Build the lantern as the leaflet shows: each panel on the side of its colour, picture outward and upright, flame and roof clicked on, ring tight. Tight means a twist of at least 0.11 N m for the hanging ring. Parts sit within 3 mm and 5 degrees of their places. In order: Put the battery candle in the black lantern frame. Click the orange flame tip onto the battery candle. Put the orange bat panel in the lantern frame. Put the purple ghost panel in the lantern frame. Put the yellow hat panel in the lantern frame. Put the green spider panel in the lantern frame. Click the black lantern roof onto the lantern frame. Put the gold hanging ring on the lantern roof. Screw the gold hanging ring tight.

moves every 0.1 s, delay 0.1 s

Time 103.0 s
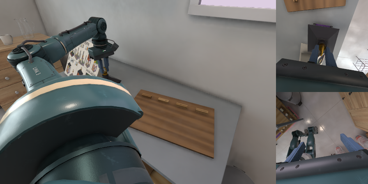C536 R594546180499600500543500410110e569526118 L458581411500600501433500426025e427538343 E564537

L500500500500448500500
L500500500500446500500e500502501
L500500500501446500500
L500500501501446500500
L500500500500446500500
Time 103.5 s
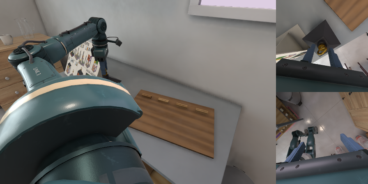C536 R594546180499600500543500410110e569526118 L458582411500600500514500401042e427539343 E564537

Re500499500 L500500500500446500500e501503501
L500500500500446500500
L500500500500446500500
L500500500500446500500
L500500500500446500500
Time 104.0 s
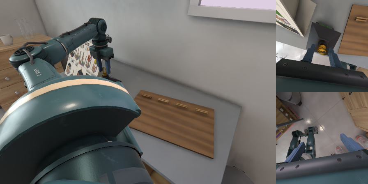C536 R594547180499600500543500410110e569526118 L458582411500600500590500457042e427539344 E564537

L500500500500446500500e500502500
L500500500501446500484
L500499500501446500500
Re500500499 L500499500500450500500e500502500
L500500500500468500500
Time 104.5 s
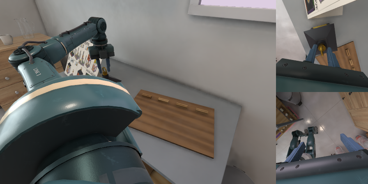C536 R594546180499600500543500410110e569526118 L458581411501600500586499551027e427539344 E564537

L501501500500488500500
hold
hold
L499500500500500500497
L499499500
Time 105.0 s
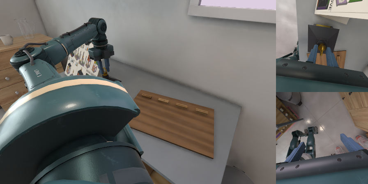C536 R594547180499600500543500410110e569526118 L458582411501600500568499573026e427540344 E564537

L500499500500500500477
L500500500
hold
hold
hold
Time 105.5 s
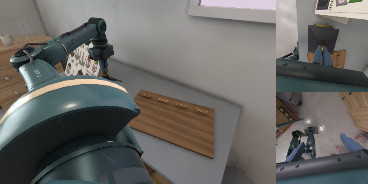C536 R594547180499600500543500410110e569526118 L458582411501600500568499573005e427540344 E564537

L500500500500503500500
L500501500500521500500
L500501500500542500500
L500501500500552500500
L500501500499554500500e501502499
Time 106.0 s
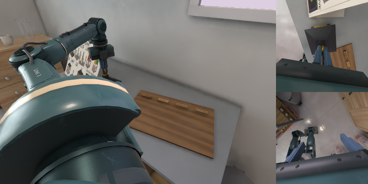C536 R594547180499600500543500410110e569526118 L458582411501600500591499541005e427540344 E564537

L500501499499554500500
L500502499500554500500
L499502500499554500500
L499502500499554501500
L500502500500554500500e499500500
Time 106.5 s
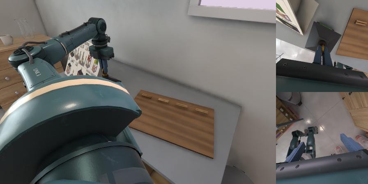C536 R594547180499600500543500410110e569526118 L458582411501600500585499447005e427539344 E564537

L500502500500554500500
L500502500499554501500
L500501500499554501500e500500501
L499501500500554501500
L499501501500554501500
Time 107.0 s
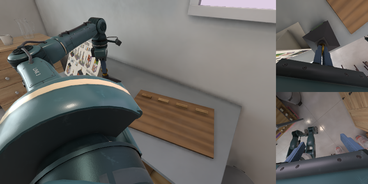C536 R594547180499600500543500410110e569526118 L458582411501600501503500400005e427539343 E564537

L500501501500554501500
L500501501500550501500e499501500
L500501500500532501500
L500500500500513501511
hold
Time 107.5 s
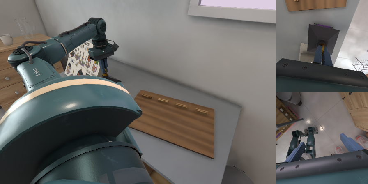C536 R594547180499600500543500410110e569526118 L458582411501600501432501426005e426539343 E564537

hold
hold
L500500500500496500526
L500500500500478500500
L500500500500458500500
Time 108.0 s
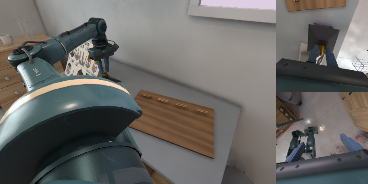C536 R594547180499600500543500410110e569526118 L458582411500600500436500423030e427539343 E564537

L500500500501448500500
L500500500501446500500e499502500
L500500500500446500500
L500500500500446500500
L500500500500446500500e500501501
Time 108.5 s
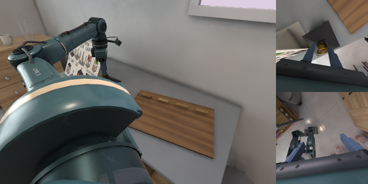C536 R594547180499600500543500410110e569526118 L458582411500600500524500403042e427539343 E564537

L500500500500446500500
L500500500500446500500
L500500500500446500500e499502500
L500500500501446500500
L500500500501446500500
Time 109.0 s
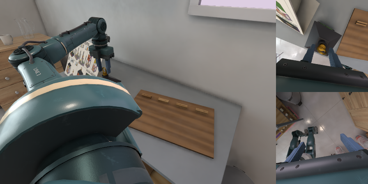C536 R594546180499600500543500410110e569526118 L458581411500600500594500466042e427539344 E564537

L500500500500446500500
Re500499500 L500500500500446499484e500503500
L500500500500446500500
L500500500500450500500
L500501500500468500500
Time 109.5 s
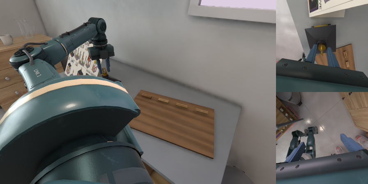C536 R594547180499600500543500410110e569526118 L458582411501600500581500559027e427540344 E564537

hold
L500500500500498500500
hold
hold
hold
L500500500500500500497
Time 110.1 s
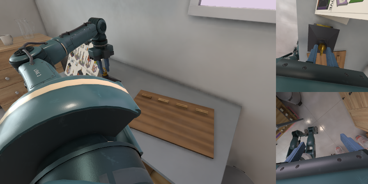C536 R594547180499600500543500410110e569526118 L458582411501600500568499574026e427540344 E564537

L499500500501500500474
hold
hold
hold
L500500500500503500500
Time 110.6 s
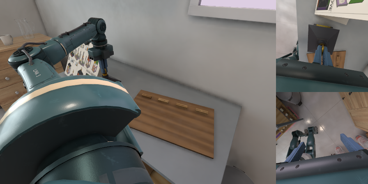C536 R594547180499600500543500410110e569526118 L458582411501600501568499574005e426540343 E564537

L500500500500522500500
L500501500500542500500
L500501500499552500500e502502500
L500501500499554500500
L500501500500554500500
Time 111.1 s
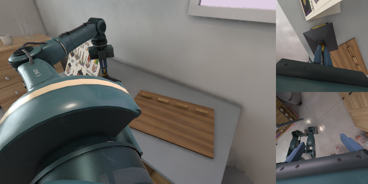C536 R594547180499600500543500410110e569526118 L458582411501600501597499523005e427540343 E564537

L500501500500554501500
L500501500499555501500
L500501500499555501500e500500500
L499501500500555501500
L499501500500554501500
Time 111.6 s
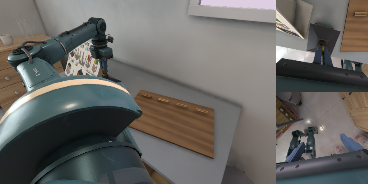C536 R594547180499600500543500410110e569526118 L458582411501600501572500431005e426539343 E564537

L499501500500554501500e500501501
L499501500500555501500
L499501500500555501500
L499501500500554501500
L499501500500554501500
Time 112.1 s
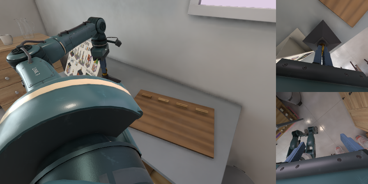C536 R594546180499600500543500410110e569526118 L458581411501600501482501402005e426538343 E564537

L499501501500551501500
L499501501500533501500e500502501
L500500500501512501511
hold
hold
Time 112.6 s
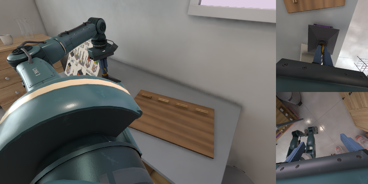C536 R594546180499600500543500410110e569526118 L458582411501600501431501428011e426539343 E564537

hold
L500500501500497500526
L500500501500479500500
L500500500500458500500
L500500500500448500500
